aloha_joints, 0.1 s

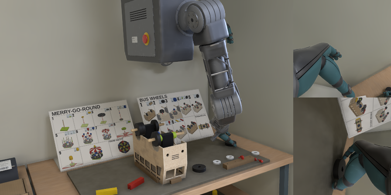R joints 13 4 -62 64 -29 -20 -5, 449 92 25, 66 -12 -74, 18 98 0, 50, tips 15 2 125, 15 90 125, 7 44 74, -10 40 66. L joints 49 34 -27 125 40 -115 44, 495 190 552, 0 0 -100, -100 0 0, 96, tips 15 12 123, 21 -106 124, 4 -106 125, -13 -107 122. Torso joints 581. Base. Camera -603 -1075 589, 43 88 -19, 89 -45 -6
[0.861, 0.594, -0.468, 2.188, 0.701, -2.008, 0.767, 1.00, 0.015, 0.012, 0.123, 0.021, -0.106, 0.124, 0.004, -0.106, 0.125, -0.013, -0.107, 0.122, 0.227, 0.067, -1.074, 1.119, -0.500, -0.357, -0.085, 0.52, 0.015, 0.002, 0.125, 0.015, 0.090, 0.125, 0.007, 0.044, 0.074, -0.010, 0.040, 0.066, 0.581, 0.000, 0.000, 0.000]

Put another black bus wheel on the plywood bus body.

[0.861, 0.594, -0.468, 2.188, 0.701, -2.008, 0.767, 1.00, 0.015, 0.012, 0.123, 0.021, -0.106, 0.124, 0.004, -0.106, 0.125, -0.013, -0.107, 0.122, 0.227, 0.067, -1.074, 1.117, -0.500, -0.356, -0.085, 0.48, 0.015, 0.006, 0.125, 0.015, 0.084, 0.125, 0.007, 0.043, 0.074, -0.010, 0.041, 0.066, 0.581, 0.000, 0.000, 0.000]
